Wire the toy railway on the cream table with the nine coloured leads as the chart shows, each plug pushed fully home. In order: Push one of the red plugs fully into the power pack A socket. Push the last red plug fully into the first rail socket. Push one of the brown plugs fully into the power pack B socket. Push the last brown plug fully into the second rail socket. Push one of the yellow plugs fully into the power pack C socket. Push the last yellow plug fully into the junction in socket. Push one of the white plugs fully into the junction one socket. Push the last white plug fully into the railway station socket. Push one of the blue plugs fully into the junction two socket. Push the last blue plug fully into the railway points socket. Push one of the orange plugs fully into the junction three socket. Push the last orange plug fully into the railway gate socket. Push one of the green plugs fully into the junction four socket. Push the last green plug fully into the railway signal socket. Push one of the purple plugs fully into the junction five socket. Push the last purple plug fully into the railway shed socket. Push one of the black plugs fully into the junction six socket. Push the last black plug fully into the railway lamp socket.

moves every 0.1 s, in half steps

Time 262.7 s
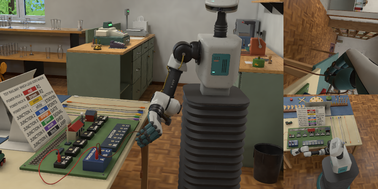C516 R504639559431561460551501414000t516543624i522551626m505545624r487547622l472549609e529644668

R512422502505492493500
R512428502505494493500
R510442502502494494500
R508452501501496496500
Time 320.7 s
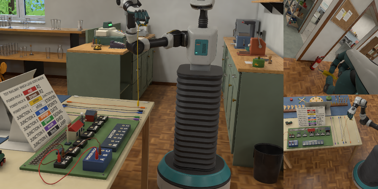C516 R504539738527592471560461430000t519535607i520556608m507545562r490543555l478542550e492574799

hold
hold
hold
hold
hold
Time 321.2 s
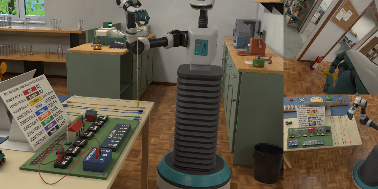C516 R504539738527592471560461430000t519535607i520556608m507545562r490543555l478542550e492574799

B503500500
B508500500
B514500500
B519500500
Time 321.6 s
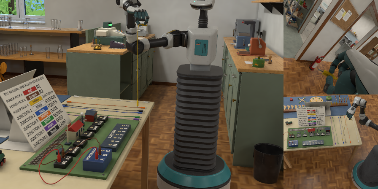C516 R504538735527592471560460430000t519535607i520556608m507545562r490543555l478542550e492574797

B524500500
B528500500
B532499500
B536499500
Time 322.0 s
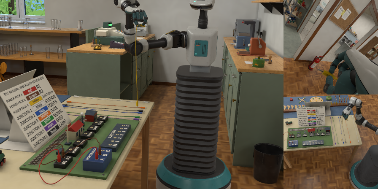C516 R501538723527592471560461430000t519535607i520556608m507545562r490543555l478542550e489574786

B540500500
B543500500
B546500500
B549499500
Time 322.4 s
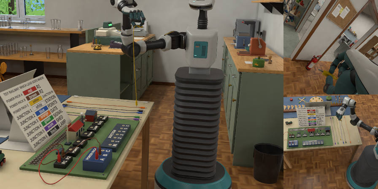C516 R498538705527592471560461430000t519535607i520556608m507545562r490543555l478542550e486574769

B551500500
B552499500
B554500499
B555499499
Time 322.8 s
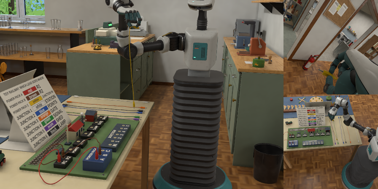C516 R493539684527592471560461430000t519535607i520556608m507545562r490543555l478542550e481574748

B554500500
B554500500
B553500500
B553499500
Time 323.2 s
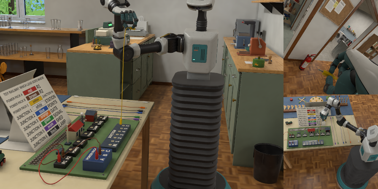C516 R489538663526592471560461430000t519535607i520556608m507545562r490543555l478542550e477574727

B550499500
B548500500
B545500500
B542500500
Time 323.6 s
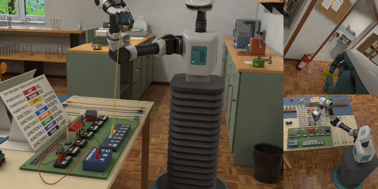C516 R485539643527592471560461430000t519535607i520556608m507545562r490543555l478542550e473574707

B539499500
B535500500
B530500500
B526500500
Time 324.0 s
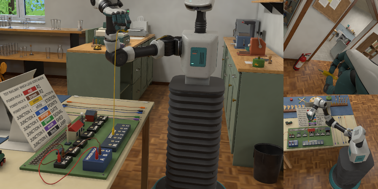C516 R482539631527592471560461430000t519535607i520556608m507545562r490543555l478542550e470574693

B522499500
B517500500
R503496503 B512500500
B506500500
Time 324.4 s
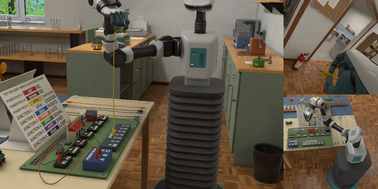C516 R481539624527592471560461430000t519535607i520556608m507545562r490543555l478542550e468574686

hold
hold
hold
hold
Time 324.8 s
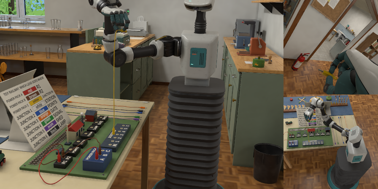C516 R481538624527592471560461430000t519535607i520556608m507545562r490543555l478542550e468574686

hold
hold
R503496503
hold
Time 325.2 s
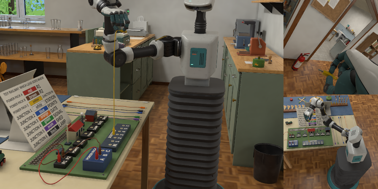C516 R481539624527592471560461430000t519535607i520556608m507545562r490543555l478542550e468574685

R499506497499502504500
R491524484496504509500
R484548470495508519500
R478564464494510526500
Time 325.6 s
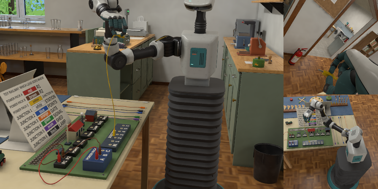C516 R477546620517593468560464429000t519535607i520556608m507545562r490543555l478542550e469577686

R474574462492512531500
R469578462491514535500
R469578464490516537500
R469578464491516535500
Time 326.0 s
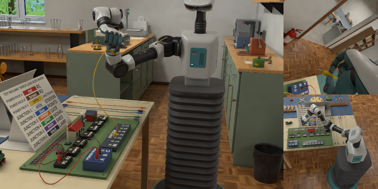C516 R470562611492592462560474425000t519535607i520556608m507545562r490543555l478542550e470588687

R471578465491514535500i500491494
R471580465491514535500
R474580462491516535500t502508496i502490493
R476584456491516535500t501510495i502489492
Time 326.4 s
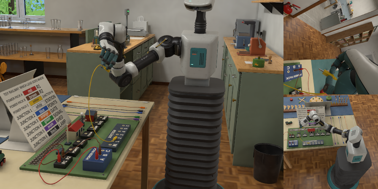C516 R463577604469586459558482420000t520535607i519556608m507545562r490543555l478542550e475601689

R480588452491514535500t501512494i503488491
R483592449491514535500t502514493i500485489
R489592444491514533500t503516491i500484488
R495592440492514531500i504485489
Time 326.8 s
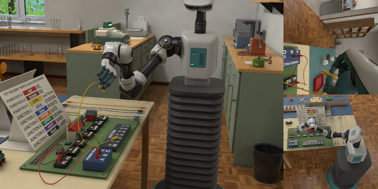C516 R457598592444572458552491415000t520535606i519555607m507545562r490543555l478542550e489615686

R498592437493514529500
R500594438493512529500
R500592438493512529500
R500592438491512529500
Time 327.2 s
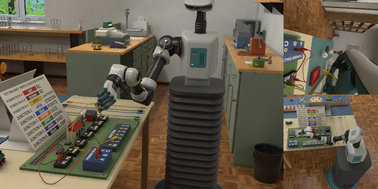C516 R456617580428557461546497411000t520535606i519556607m507545562r490543555l478542550e506625682

R503594441492512527500
R509598450493510523500
R516596463496506516500
R522590481497502507500
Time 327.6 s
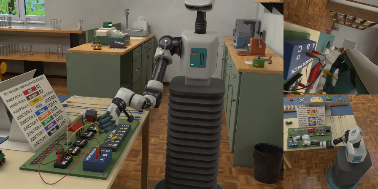C516 R457636570418545464541501409000t520535606i519556607m507545562r490543555l478542550e517628679

R520572493
R513558499t500511496i503488492
R504534500t499506498i502492494
R502514501
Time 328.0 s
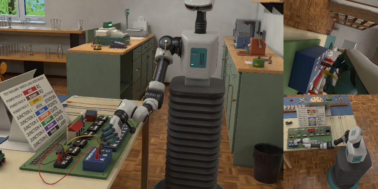C516 R459647570418545464541500409000t520535606i519556607m507545562r490543555l478542550e520629680

R502498501
hold
hold
R502496505
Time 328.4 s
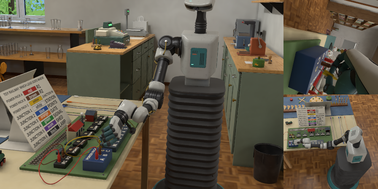C516 R459647570418545463541500409000t519535606i519556607m507545562r490543555l478542550e520629680

R503496510
R503496510
R502496507
R501498503
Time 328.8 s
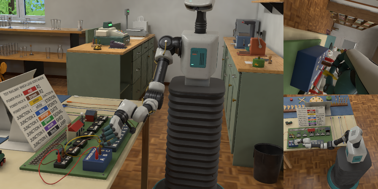C516 R459647571418545464541500409000t519535607i519556607m507545562r490543555l478542550e520630682

R502500501
R502502501
R502502501
hold
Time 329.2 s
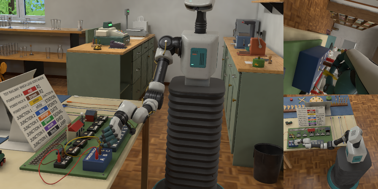C516 R459649571418545464541500409000t519535607i519556607m507545562r490543555l478542550e520630682

R501498503
hold
hold
hold
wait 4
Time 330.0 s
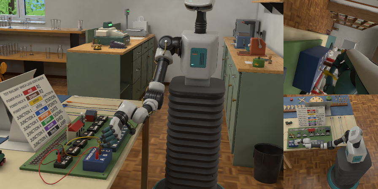C516 R459649571418545464541500409000t519535607i519556607m507545562r490543555l478542550e520630682

R505498504
R509500505
R511500504
R511500504t500508497i502490493
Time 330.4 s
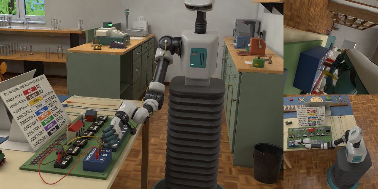C516 R460649571418545463541500409001t519535607i519556607m507545562r490543555l478542550e520631682

R509500504t501510496i502488492
R509502504t501511495i501486490
R507504505t502513493i500484489
R505504504t503515492i502484488
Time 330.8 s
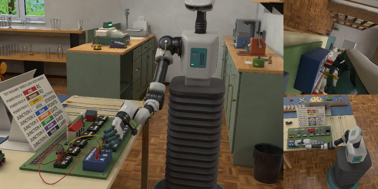C516 R461649572418545464541500409001t517535607i519556607m507545562r490543555l478542550e521631683

R504504501t503514493i503486490
R504508501t503516492i504485489
Rt503516491i503484488
Ri504484488
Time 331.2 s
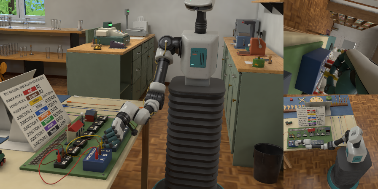C516 R461650572418544463541500409001t517535607i519556607m507545562r490543555l478542550e521631683

hold
hold
R504510501
R504514500
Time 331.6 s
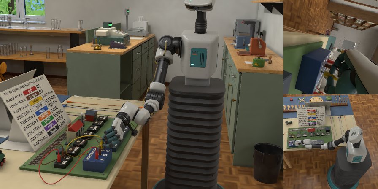C516 R461650572418544463541500409001t517535607i519556607m507545562r490543555l478542550e521631683

R506516500
R506516500
R506520502
R504522501
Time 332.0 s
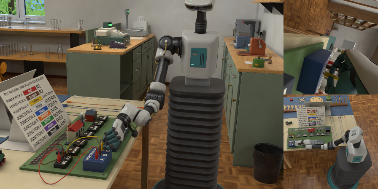C516 R462651571418544463541500409001t516535606i519556607m507545562r490543555l478542550e522631682

R504524501
R504524501
hold
R504516501
hold
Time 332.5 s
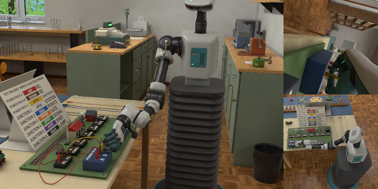C516 R462653571418544463541499409001t515535606i519556607m507545562r490543555l478542550e522631682

Rt506516492
R504514501t505512495i503488492
R501504503503500497500t502504499i501495498
R499494502t500499500i500501500
R497492501t500496501i500503500
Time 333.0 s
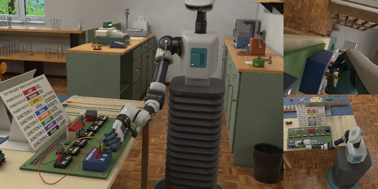C516 R462653572419546464541500409002t515534606i519557607m507545562r490543555l478542550e521631682

Rt499494501i499505500
R500492500500500500500t501493500i499509500m500499505r500498504l500498503
R506490502t502497500m500499506r500499503l500499503
R522482511m499500507r500498507l501498506
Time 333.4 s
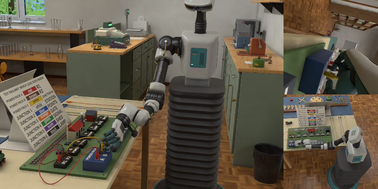C516 R462652572419546464541501409012t517528607i518565607m507544567r490542559l478540553e521631682

R540474518t501501500i500501500m499500506r500499504l500499503
R551462524m500500505
R551450524m500499504r500500502l500500502
R540428518m500500502
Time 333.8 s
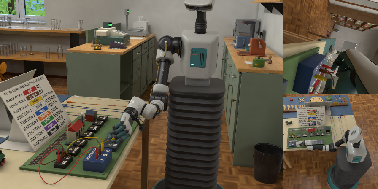C516 R471644576419546464541501409012t517528606i518566607m506543574r490540563l478539557e527635686

R525404512r500500502
R516388513502500494500r500500502l500500502
R509390516507500488500r500500502
R500424522513498477500
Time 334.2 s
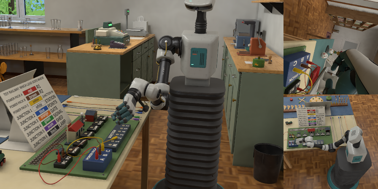C516 R474626578421550464541500409012t517528606i518566607m506544574r490540565l478539559e528632682

R490462526517498468500l501500501
R485486528518498464500
R484494526518498464500
R486498525520498465500
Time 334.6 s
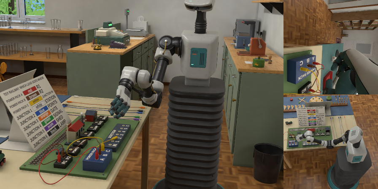C516 R471622584438573471543502410012t517528606i518566607m506544574r490541566l479539560e518628679

R484498524521498463500
R484500524519498462500
R484498524518498464500
R484500524518498464500
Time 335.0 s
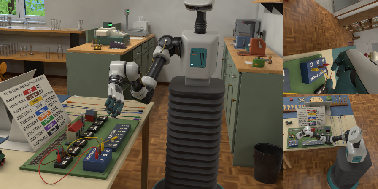C516 R469624589459589482545503411012t517528606i518566607m506544574r490541566l479539560e505621678

R484500524519496462500
R482500523519496462500
R483500521518498464500
R485500522518498464500
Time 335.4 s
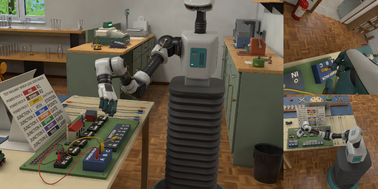C516 R466625594484598494548502412012t517528606i518566607m506544574r490541566l479539560e494613678

R485502522518498464500
R484502524518498464500
R484502524518498464500
R484502524518498464500
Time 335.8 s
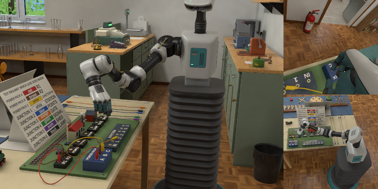C516 R463626599509599507550501413012t517528606i518566607m506544574r490541566l479539560e488605677

R482504523518498464500
R482506523517498466500
R485504522516498470500
R488502519513498477500
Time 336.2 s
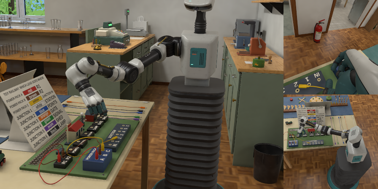C516 R460628603530594518551500414012t517528606i518566607m506544574r490541566l479539560e484592672

R495500518511498483500
R505498515505498491500
Re500466489
hold
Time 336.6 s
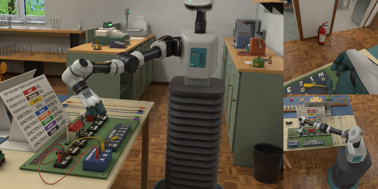C516 R460628605537590523552500415012t517528606i518566607m506544574r490541566l479539560e484579668

R507494505500500500500
hold
hold
R512516509500498500500e498544512
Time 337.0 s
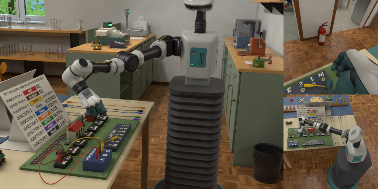C516 R460628605537590523552500415012t517528606i518566607m506544574r490541566l479539560e484577668

R521538517499492502500
R534566528499488502500t500503499i500498499m500500499r500500499l500500499
R543576534499484502500t501500500i499500500m500500501r500499500l500499500
R548588538500482500500t500502499i500498499m500500499r500500499l500500499
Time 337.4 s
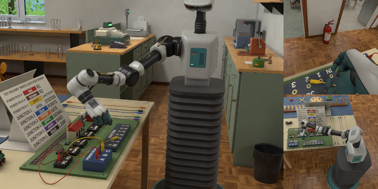C516 R466642610533591526560500420010t518530606i517565607m506544574r490540566l479539559e485597674

R546586535498482499500t501504499i501496499m500500497r500500497l500500497
R537580527498486499500t500504499l501500497
R525570518500492500500t500498501i500501501m500500502r500500502l500500501
R512550509m500500502r500500502l500500502
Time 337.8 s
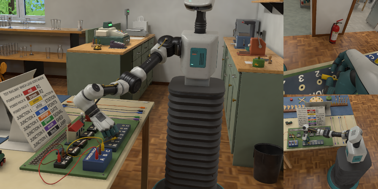C516 R472659614532591528567500425007t518531606i518563607m506543573r490540565l479539558e488606678

R507536505m500500502r500500502
R503516503m500500501r500500501l500500501
hold
hold
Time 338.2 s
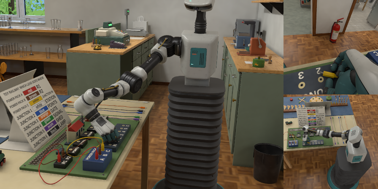C516 R472662614532591528567500425010t518529606i518565608m506543574r490540566l479539559e489606677

hold
Rt500504500i500495500
hold
hold
Rt499503500i500495500
